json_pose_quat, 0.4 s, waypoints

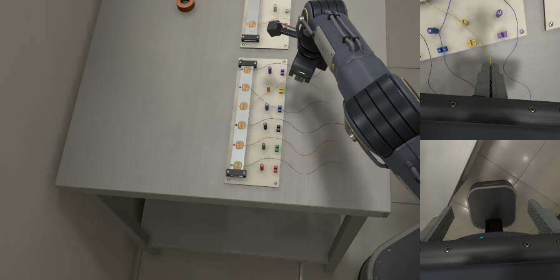R 445 -12 1065, 0 0 -100, 0 -100 0, 110. L 588 233 898, 12 10 -99, 59 -81 0, 1. Camera 98 609 1898, 41 -11 -90, -48 -87 -12
{"right": {"position": [0.445, -0.012, 1.065], "rotation": [0.001, 1.000, 0.000, -0.001], "gripper": 0.110}, "left": {"position": [0.588, 0.233, 0.898], "rotation": [0.027, -0.948, -0.308, -0.074], "gripper": 0.001}}

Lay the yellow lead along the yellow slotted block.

{"right": {"rotation": [0.000, 1.000, 0.000, -0.001]}, "left": {"position": [0.591, 0.229, 0.897], "rotation": [0.023, -0.927, -0.370, -0.056], "gripper": 0.005}}
